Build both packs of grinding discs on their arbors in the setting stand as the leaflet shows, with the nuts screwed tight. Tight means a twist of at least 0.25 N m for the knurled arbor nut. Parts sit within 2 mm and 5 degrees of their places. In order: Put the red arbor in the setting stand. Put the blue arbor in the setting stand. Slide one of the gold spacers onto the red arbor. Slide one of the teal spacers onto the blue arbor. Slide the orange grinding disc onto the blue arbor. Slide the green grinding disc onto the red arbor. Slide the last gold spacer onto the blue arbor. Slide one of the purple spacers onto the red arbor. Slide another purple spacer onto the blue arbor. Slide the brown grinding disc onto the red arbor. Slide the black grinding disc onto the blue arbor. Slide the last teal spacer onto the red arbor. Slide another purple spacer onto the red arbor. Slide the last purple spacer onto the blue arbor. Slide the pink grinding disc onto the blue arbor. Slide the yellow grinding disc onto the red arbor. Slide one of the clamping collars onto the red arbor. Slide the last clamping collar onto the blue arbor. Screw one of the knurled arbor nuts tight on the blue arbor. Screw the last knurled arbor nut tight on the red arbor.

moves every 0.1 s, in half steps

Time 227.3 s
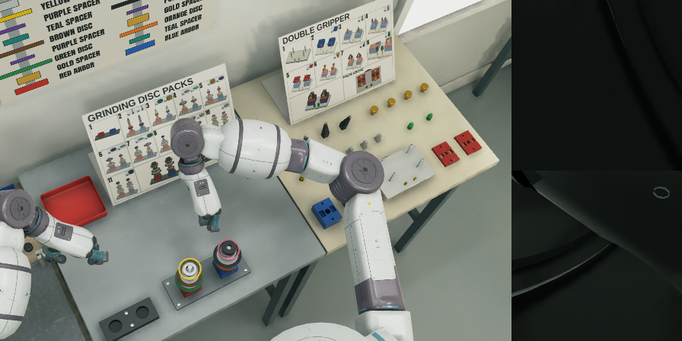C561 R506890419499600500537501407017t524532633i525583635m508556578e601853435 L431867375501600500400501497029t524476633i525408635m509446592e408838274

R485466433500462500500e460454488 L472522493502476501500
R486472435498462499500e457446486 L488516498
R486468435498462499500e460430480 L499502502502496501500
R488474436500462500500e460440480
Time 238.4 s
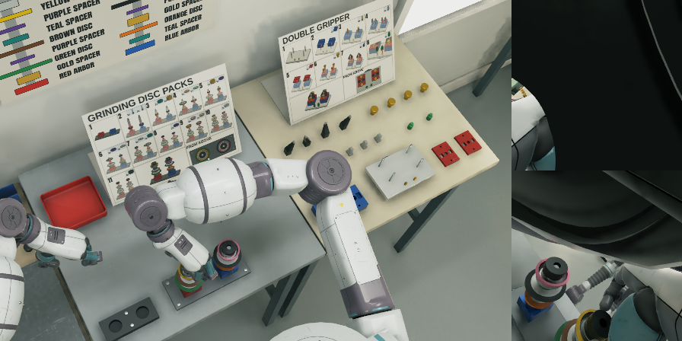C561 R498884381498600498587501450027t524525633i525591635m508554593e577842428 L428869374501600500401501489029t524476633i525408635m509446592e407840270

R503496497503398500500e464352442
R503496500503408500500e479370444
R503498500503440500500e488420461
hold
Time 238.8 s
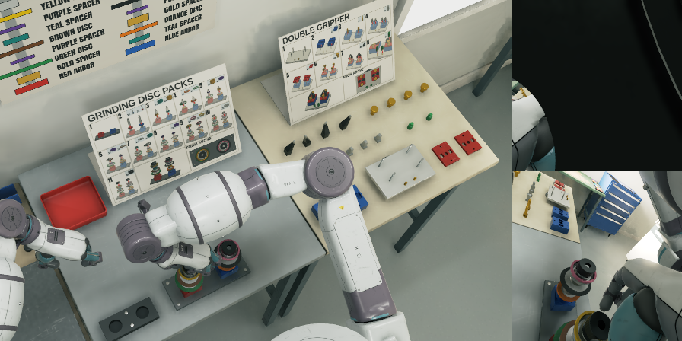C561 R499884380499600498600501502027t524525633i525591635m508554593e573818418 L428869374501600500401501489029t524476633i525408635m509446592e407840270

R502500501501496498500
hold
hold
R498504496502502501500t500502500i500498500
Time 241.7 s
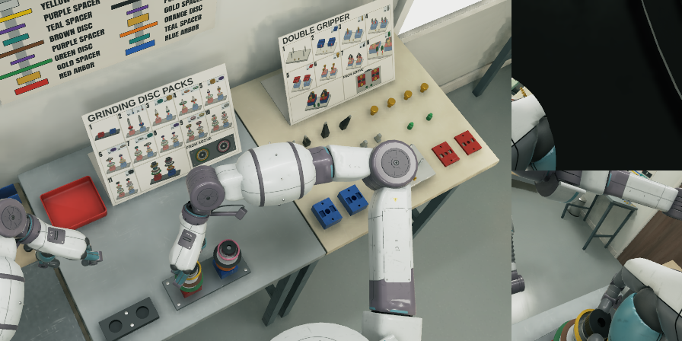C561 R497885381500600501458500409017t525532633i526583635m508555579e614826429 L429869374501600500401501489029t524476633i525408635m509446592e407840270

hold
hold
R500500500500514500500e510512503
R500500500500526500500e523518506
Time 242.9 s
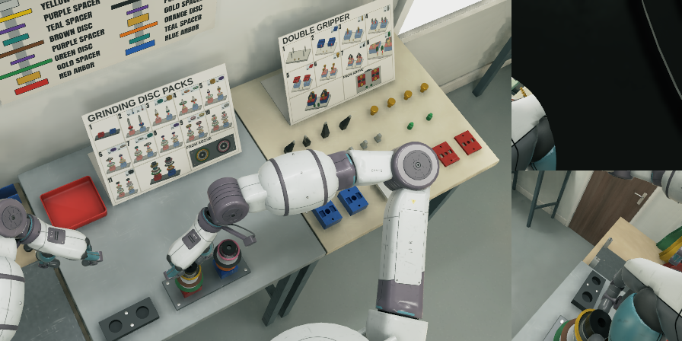C561 R498885382500600501418500443017t524532633i526583635m508555579e626824428 L428869374501600500401501489029t524476633i525408635m509446592e407840270

R500502500500520500500
hold
hold
hold
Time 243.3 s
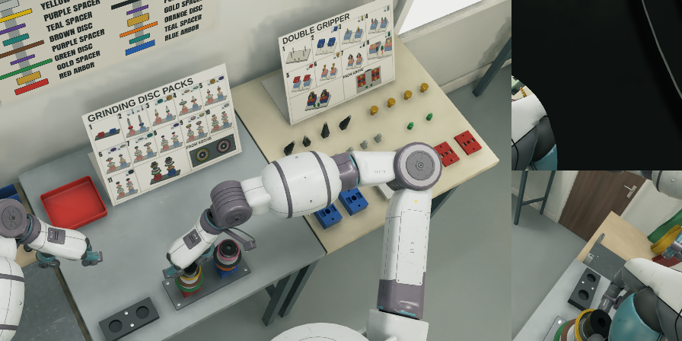C561 R498885382500600500413500450017t524532633i526583635m508555579e627824428 L428869374501600500401501489029t524476633i525408635m509446592e407840270

R499502502500528500500
R500502503500556500500
R503502503503568500500
R503502500503568500500
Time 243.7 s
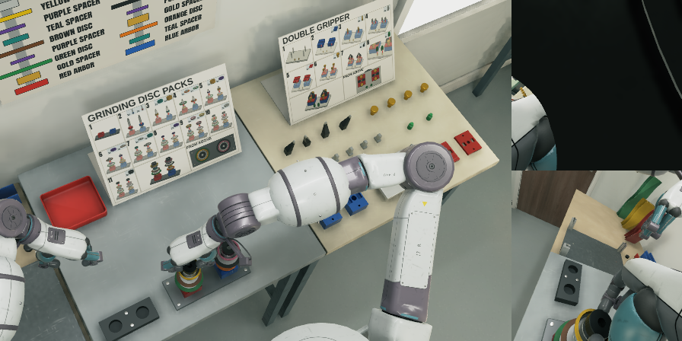C561 R498885382500600500402500479017t524532633i526583635m508555579e630814423 L428869374501600500401501489029t524476633i525408635m509446592e407840270

R502502501502568501500e499454476
R502502501502566501500e488494498
R503502503503570500500e470520514
R502502501503578500500e448532522
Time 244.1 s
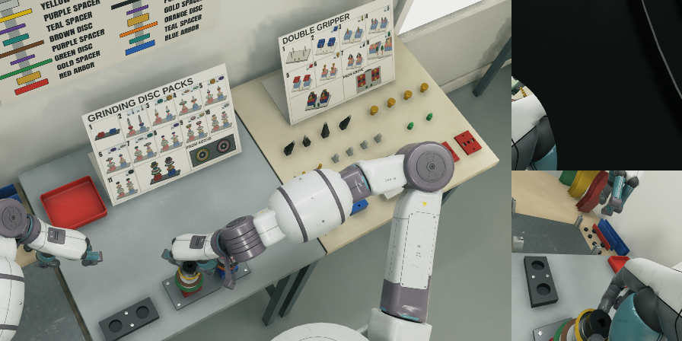C561 R498885382500600500406500534017t524532633i526583635m508555579e628810422 L428869374501600500401501489029t524476633i525408635m509446592e407840270

R501502498503584500500e427540526
R501502498503592500500e400524514
R501500498504600498500
R500500497504606498500e373448468
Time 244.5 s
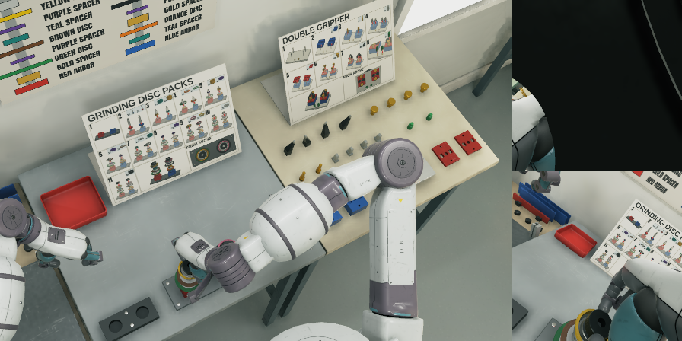C561 R499885382498600499448500585017t524532633i526583635m508555579e611814424 L428869374501600500401500489029t524476633i525408635m509446592e407840270

R499500494503610497500e372438454
R499500494503612497500
R501498496504612495500t503517493i503484493m500501499e383460450
R498498496504610495500e398454445
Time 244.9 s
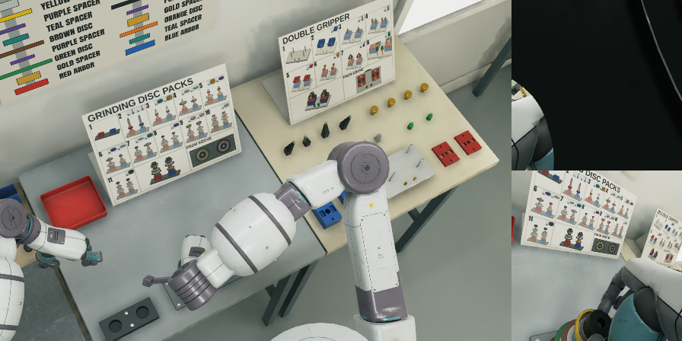C561 R499885381498600500525500597017t524532633i526583635m508556579e588805416 L428869374501600500401501489029t524476633i525408635m509446592e407840270

R498498496501608496500e415462449
R498498496501580496500
R500498497500538497500
R500498500500510497500
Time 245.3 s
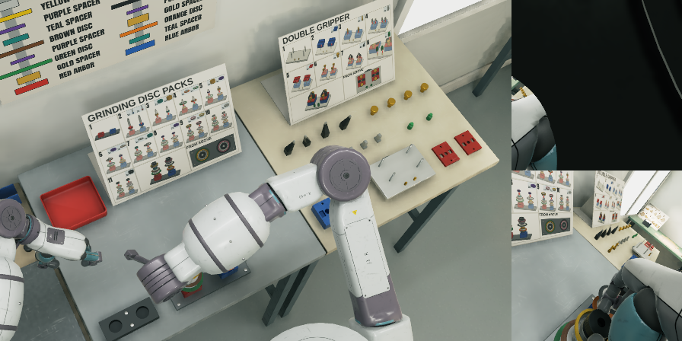C561 R499885380499600501565500576017t524532633i526583635m508556578e577800409 L428869374501600500401501489029t524476633i525408635m509446592e407840270

hold
hold
Rt502516495i502484494
R500498500500498500500t501508497i501492497
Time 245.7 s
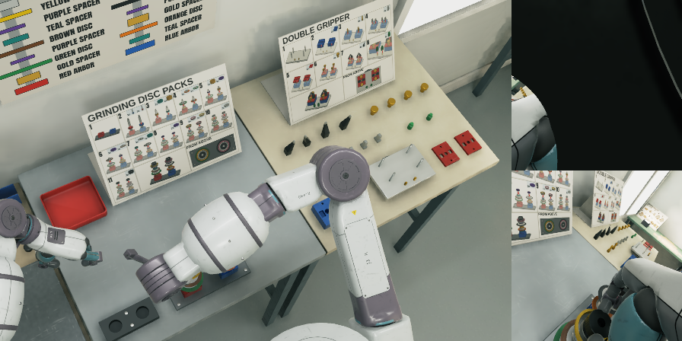C561 R499885380500600501565499576017t524532633i526583635m508556578e576800409 L428869374501600500401501489029t524476633i525408635m509446592e407840270

Rt500500499i501500500
Rt500499500i501500500
R500500500500492500500i500500499
R500500500498454499500t500499500
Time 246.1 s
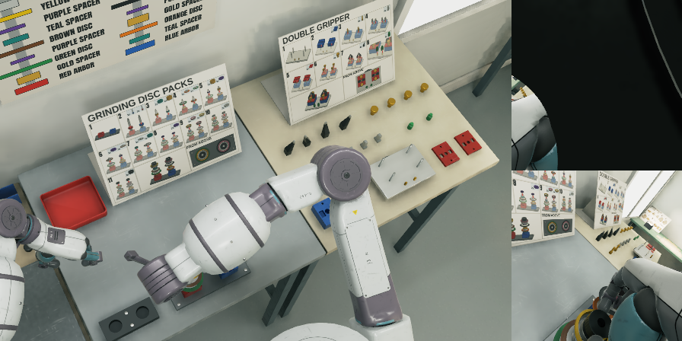C561 R499885380500600501560499580020t524531634i526585635m508556578e576800409 L428869374501600500401501489029t524476633i525408635m509446592e407840270

R500500503498412499500t500498499i499501499e557510526
R503500505500390500500t500494501i499505499m500500501
R503500505499386502500t500493500i499506500m500499506e603528545
R502502504497384500500t500496500m500498509e617538550
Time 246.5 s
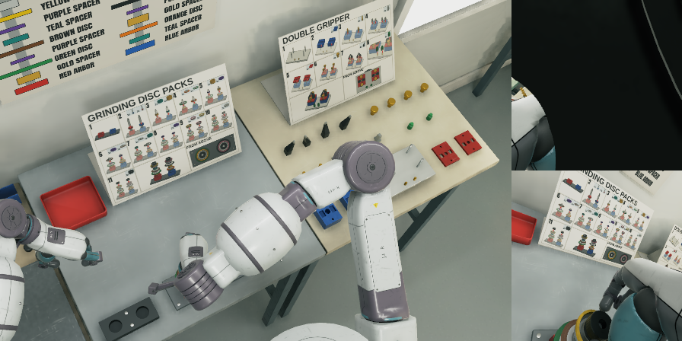C561 R499885381501600501488500599028t524524634i525591635m508555582e591803416 L428869374501600500401501489029t524476633i525408635m509446592e407840270

R499502504497384500500t500500499i500501500m500498509
R499502504499390502500m500500507e628566548
R499500504497396503500t500501500m500500505
R500500503496402502500m500500504e605574532
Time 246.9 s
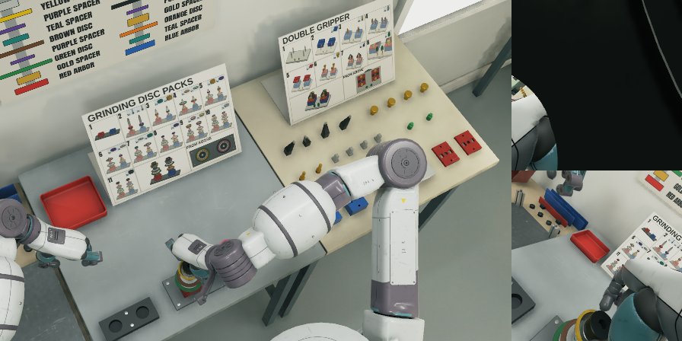C561 R498885382501600502421500562027t524525633i525591635m508554591e614815425 L428869374501600500401501489029t524476633i525408635m509446592e407840270

R499500502496410502500m500500502
R496502502496416502500e566564521
R496502502496418502500
R496500502496420502500
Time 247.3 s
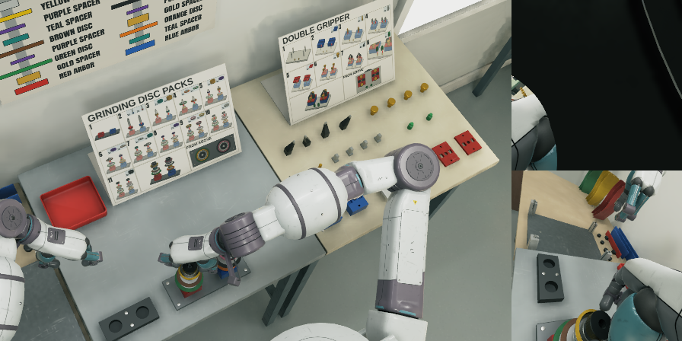C561 R498885382501600502401500513027t524525633i525591635m508554593e627828429 L428869374501600500401501489029t524476633i525408635m509446592e407840270

R497500500494422501500e513556516
R497502500496422499500
R497500500496422499500
R497502497496422499500
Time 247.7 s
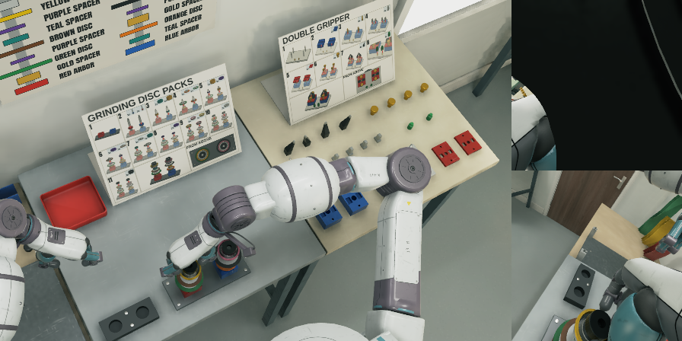C561 R498885382499600502412500452027t524525633i525591635m508554593e626840433 L428869374501600500401501489029t524476633i525408635m509446592e407840270

R497502497496416499500e443560516
R497500497497408497500
R495498496498398496500e403546508
R497502495498390496500
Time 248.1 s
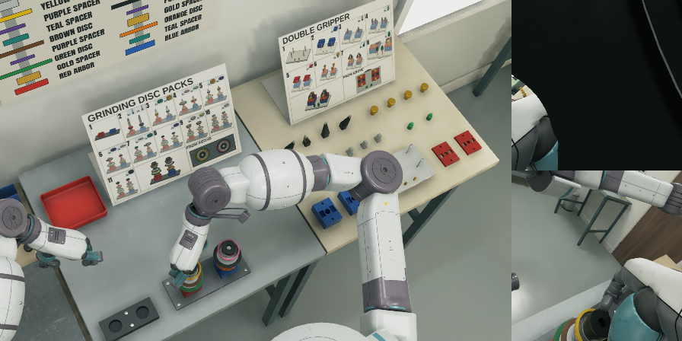C561 R497885382499600502452501412027t524525633i525591635m508554593e612851435 L429869374500600500401500489029t524476633i525408635m509446592e407840270

R497500495498386496500e374526492
R497498495498384496500
R499498494499382494500e370502476
R502500494502382494500e385468470
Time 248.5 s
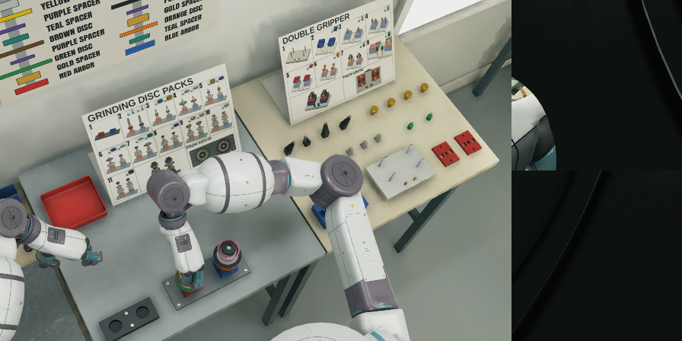C561 R497885381498600500542501409027t524525633i525591635m508554593e588857433 L428869374501600500401501489029t524476633i525408635m509446592e407840270

R501498496504384495500e413412465
R501498496503386497500e430372456
R504496495501392496500e448350447
R505496497501398496500e461350440
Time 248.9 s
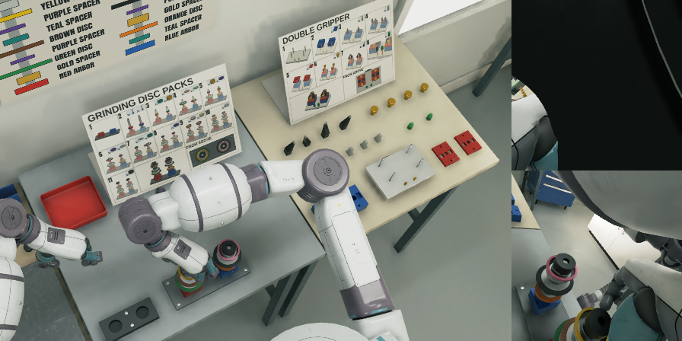C561 R498885380499600499594501467027t524525633i525591635m508554593e574835425 L428869374501600500401501489029t524476633i525408635m509446592e407839270

R506496499503408497500e476370441
R503498500504442498500e486420460
R502498501504476498500
R500500503
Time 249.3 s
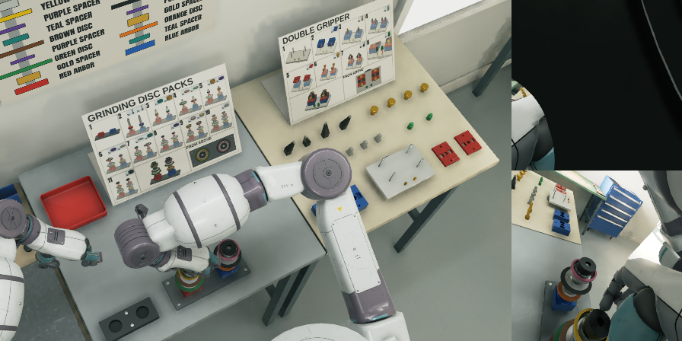C561 R498885380500600501600500502027t524525633i525591635m508554593e571818417 L428869374501600500401501489029t524476633i525408635m509446592e407840270

R500500503500500500500
Rt500502500i500499501
R503502497t500505500i500496501
R504504495499502502500t500505500i500495500
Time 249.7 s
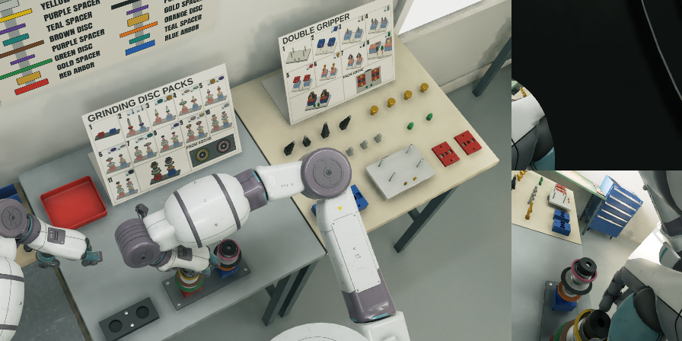C561 R498885380500600500600500502023t524528633i525588635m508554593e571818417 L428869374501600500401501489029t524476633i525408635m509446592e407840270

Rt500504500i501495500
Rt500499500i501495500
Rt500497500i501495500
Rt500499500i500499500
Rt501506498i501494497m500500498
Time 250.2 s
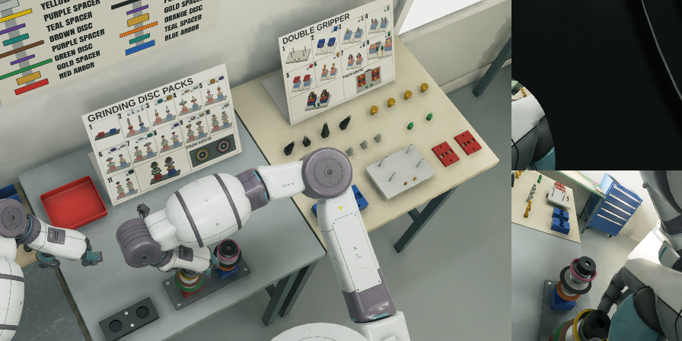C561 R499885380499600500600501501021t524527633i526583636m508554593e572818417 L428869374501600500401501489029t524476633i525408635m509446592e407840270

R500500500500508500500t501512496i502490495m500499496
R497500500500546500500t500509497i501491496e510492500
R497500500500586500500t500510498i501490497m500500496e529488506
R497498503500610500500t501510498i502489497m500500496e548490514
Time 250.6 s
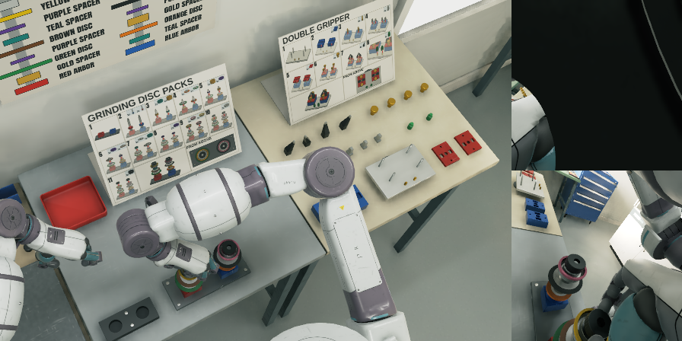C561 R498885379499600501596501471017t524531633i526583634m508554588e574817418 L428869374501600500401501489029t524476633i525408635m509446592e407840270

R502500501500474500500t501511497i502488496m500500496e491504498
Rt502511496m500500496
Rm500500496
Rm500500496
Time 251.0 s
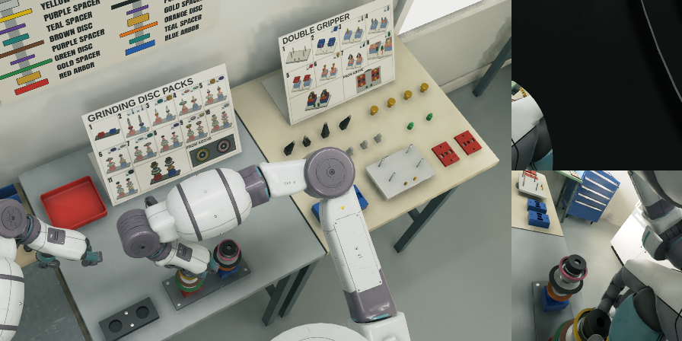C561 R498885379499600501598501482016t525531633i526583635m508554583e573817418 L428869374501600500401501489029t524476633i525408635m509446592e407840270

hold
R502502501500504500500t501512495i503486494m500501498
R498502499500516500500t501514495i503484493m500501498
R498502499500528500500t501516494i503483492m500502498
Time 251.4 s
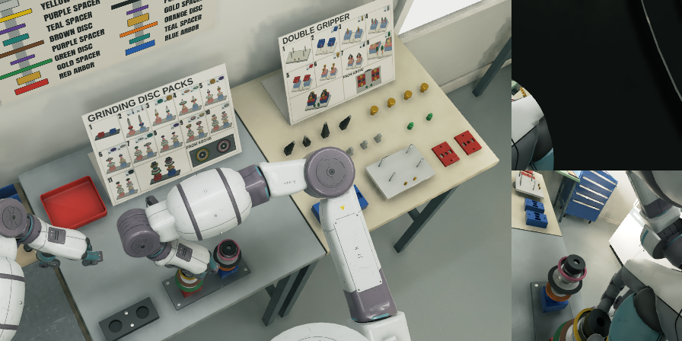C561 R498885379499600501597501477017t524532633i526583635m508555580e573817418 L428869374501600500401501489029t524476633i525408635m509446592e407840270

R500500503500534500500e515496504
R502500501499534502500
R500500500499534502500
R498500499497534500500e516498506
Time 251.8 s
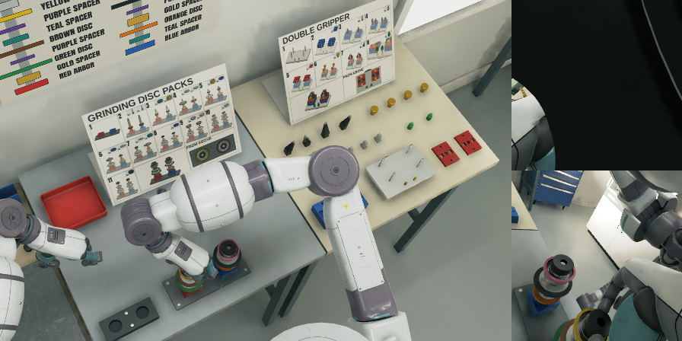C561 R498885380499600501589501454017t524532633i526583635m508556578e576817419 L428869374501600500401501489029t524476633i525408635m509446592e407840270

R500500500498534499500
R500500500500532500500
R500500500500532500500
R500500500499530502500
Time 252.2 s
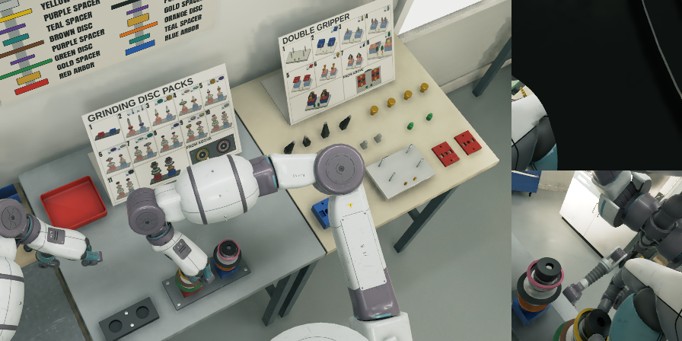C561 R498885380500600501578501437017t524532633i526583635m508556578e580817420 L428869374501600500401501489029t524476633i525408635m509446592e407840270

R502500501499518502500e517514511
hold
Rt502514495i502484494
Rt503515494i503483493
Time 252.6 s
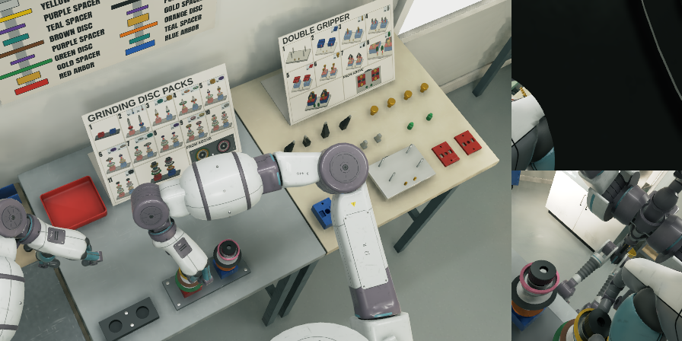C561 R498885380499600500570501429017t523532633i526583635m508556578e582818421 L428869374501600500401501489029t524476633i525408635m509446592e407840270

R500502500500514500500t503516494
R500502500500556500500t503515494e543542530
R500502503500596500500e581586553
R502502507499614502500
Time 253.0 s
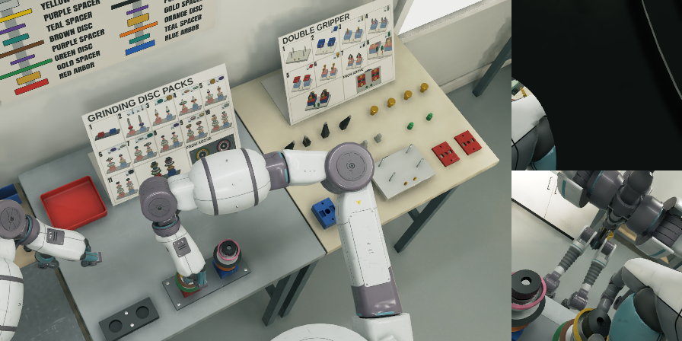C561 R497885379500600501541501409017t524532633i527583635m508556578e589826427 L428869374501600500401501489029t524476633i525408635m509446592e407840270

R502504507499618502500
R500502503500618503500e627478506
R502502501499616504500t503515494e626458492
R503502503499610504500e616442479
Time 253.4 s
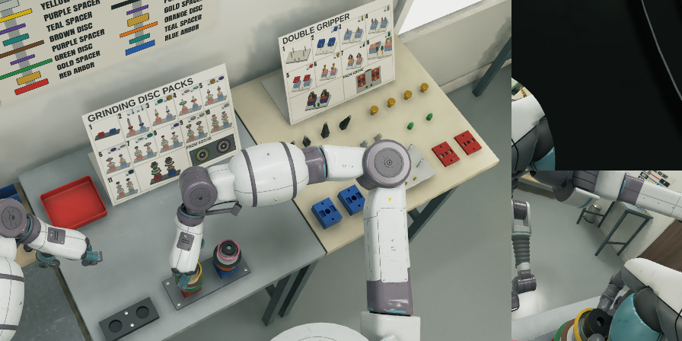C561 R497885381501600501460502408017t524532633i527583635m508556578e612824428 L428869374501600500401501489029t524476633i525408635m509446592e407840270

R505504504499602504500e596426465
R503502503499584504500
R503502500501566506500e547424456
R503502500502556504500
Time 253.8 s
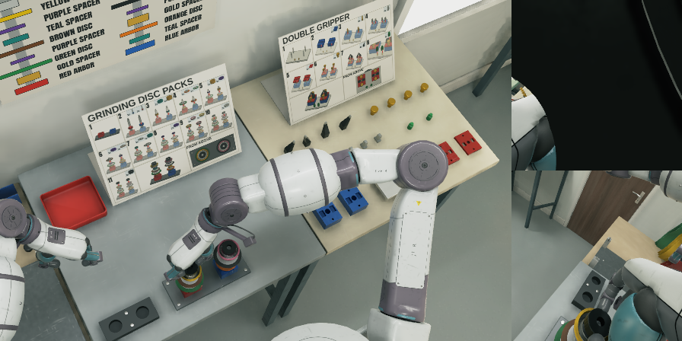C561 R498885381500600500414500448017t524532633i527583635m508556578e626809421 L428869374501600500401501489029t524476633i525408635m509446592e407840270

R504502501502552501500e519426451
R504504501502552501500e515456469
R503504500502554501500e513484487
R503504500502554501500e508496496
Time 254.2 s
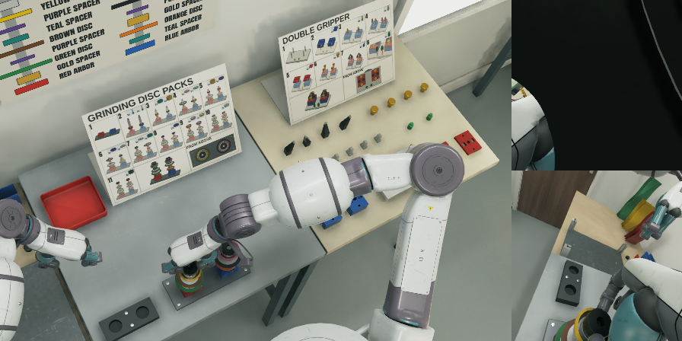C561 R498885381499600499401499483017t524532633i527583635m508556578e630799415 L428869374501600500401501489029t524476633i525408635m509446592e407840270

R502504501503554500500e498494496
R503504500503556500500e490492497
R501504498503564500500e478490498
R503502497503570500500e465500505
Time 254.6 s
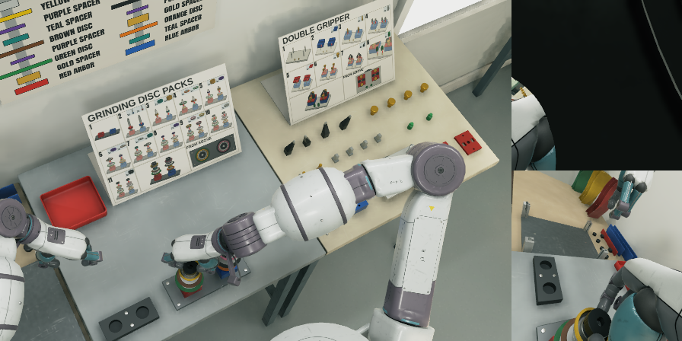C561 R499885382499600499402500518017t524532633i527583635m508556578e629798414 L428869374501600500401501489029t524476633i525408635m509446592e407840270

R503502497503574500500e450516516
R501504498503584500500e424532526
R501504498503598500500e395542530
R501502496503606500500e370542523
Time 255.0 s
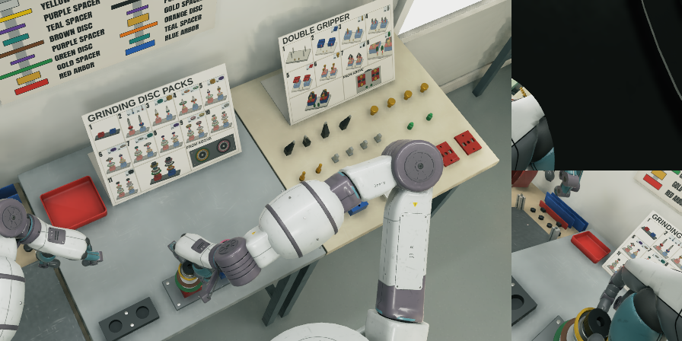C561 R499885381498600499434500575017t525532633i527583635m508556578e616805419 L429869374500600500401500489029t524476633i525408635m509446592e407840270

R499500494503610497500e361514499
R498500493503612497500
R498500493503614497500
R498500493503614497500e387460446
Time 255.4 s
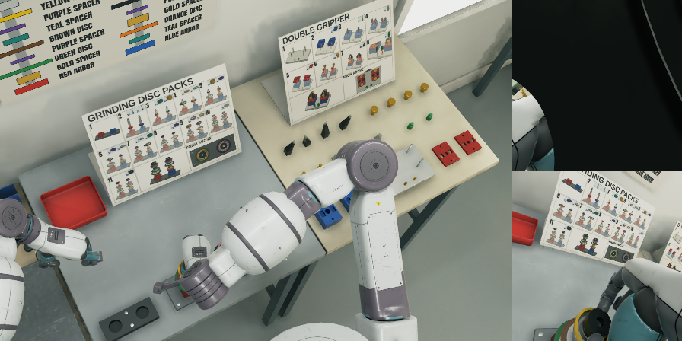C561 R500885381497600499507501600017t525532633i527583635m508556578e591805417 L428869374501600500401501489029t524476633i525408635m509446592e407840270

R497500495501614496500e405456443
R497498495501588496500
R497498497501546496500
hold
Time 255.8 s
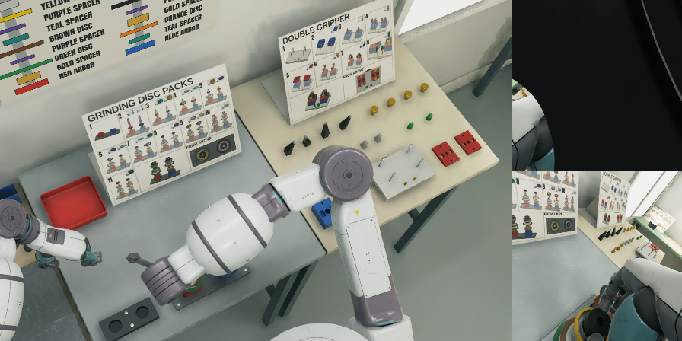C561 R499886380498600500563501578017t525532633i527583635m508556578e577800409 L428869374501600500401501489029t524476633i525408635m509446592e407840270

hold
hold
hold
Rt501508498i500491497
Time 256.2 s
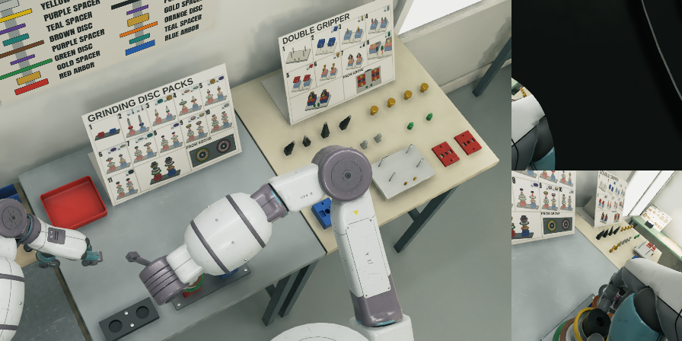C561 R499886380499600500563500578017t525532633i527583635m508556578e577800409 L428869374501600500401501489029t524476633i525408635m509446592e407840270

R499500502500498500500t499500500i500499500
Rt500499500i501500500
R500500500500492500500i501500500
R500502503500456500500t500499499i500500499
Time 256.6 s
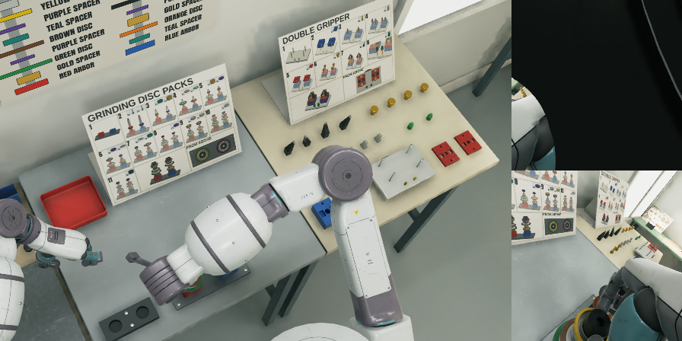C561 R499885380499600501562500578019t524531634i527585636m508556578e577800409 L428869374501600500401501489029t524476633i525408635m509446592e407840270

R502502504500416500500t500499499i500500499e557508526
R503502505498392499500t500494501i499504499m500500501
R502500504500386500500t500492502i499507500m500499506e601526544
R500502503499386502500t500495500i498507499m500500507
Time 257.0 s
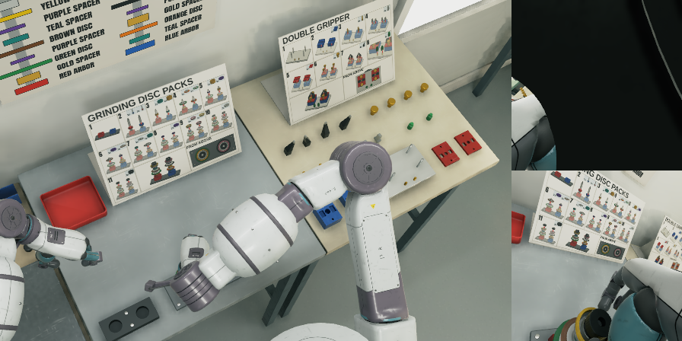C561 R499886381500600500497500600027t525525634i526589635m508556580e592803416 L428869374501600500401501489029t524476633i525408635m509446592e407840270

R500500503499392502500t500500499i499502500m500500507e620550546
R502500504500430503500i499499500m500500507
Rm500499506
R497500497497496503500m500499505
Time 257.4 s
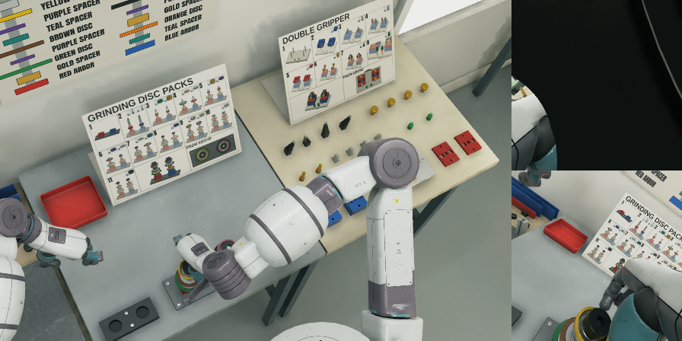C561 R500885381500600501448499586028t524525633i525591635m508555589e607810422 L429869374501600500401501489029t524476633i525408635m509446592e407840270

hold
Rt500502500i500498500
R502502504t500505500i501495500m500500501e501512506
R502502504497502500500e501522511
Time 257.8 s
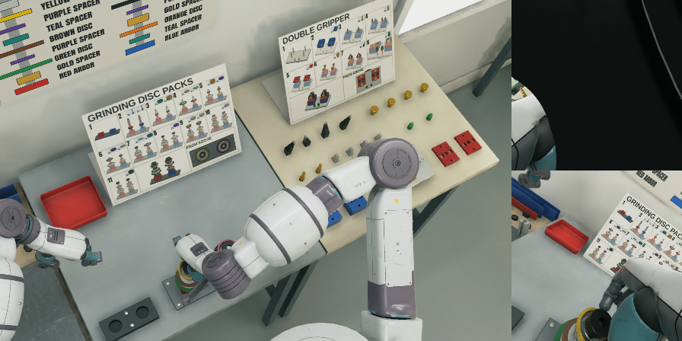C561 R499885381499600500448499585024t524527633i525589635m508554593e608811423 L428869374501600500401501489029t524476633i525408635m509446592e407840270

R502502504t500504500i501495500
Ri500495500
Rt499497500i500495500
Rt500501499i500498499
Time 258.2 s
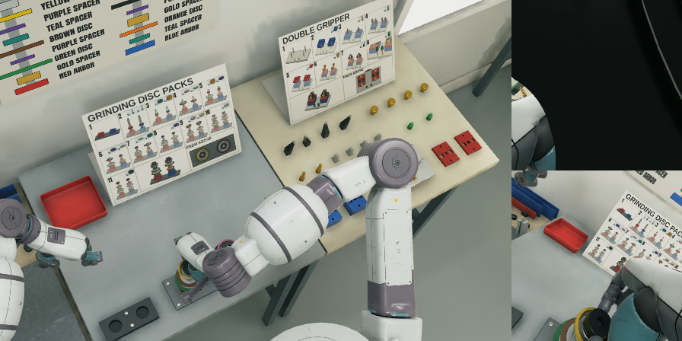C561 R499886382499600499449500586019t525530633i525584635m508554593e608813424 L428869374501600500401501489029t524476633i525408635m509446592e407840270

Rt500508497i501492496m500500497
Rt501516495i502487494m500499496
Rt502517495i503485494
R498498499500502500500t502517494i503483493m500500496
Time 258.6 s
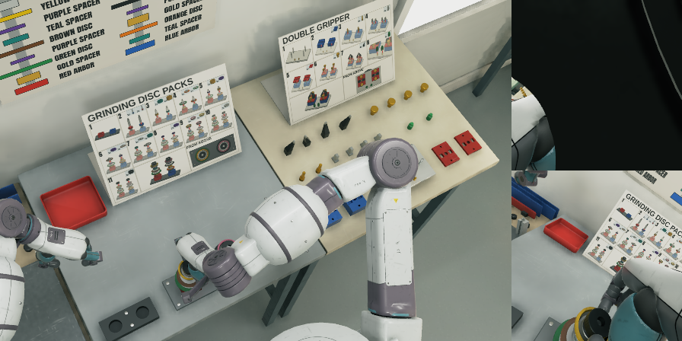C561 R499886382499600499449500586016t524531632i526583634m508554589e608813424 L428869374501600500401501489029t524476633i525408635m509446592e407840270

R498498499500516500500t501517494m500500496e479510503
R498498499500534500500m500500496
R500498500500544500500t502517494m500500496
R500498500501546498500
